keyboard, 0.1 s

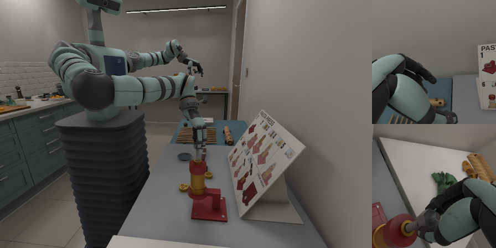R 35 244 528, 0 100 0, 31 0 -95, 21, tips 12 21 104, 18 55 105, 3 55 105. L 58 58 1029, 19 87 -46, -92 0 -39, 34, tips 13 -7 105, 13 -71 105, 5 -36 62. Base. Camera 499, -1 32 95, 100 2 0

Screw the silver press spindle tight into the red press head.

R> x14 thumb 0 -4 1 index 1 4 1 middle -1 2 1
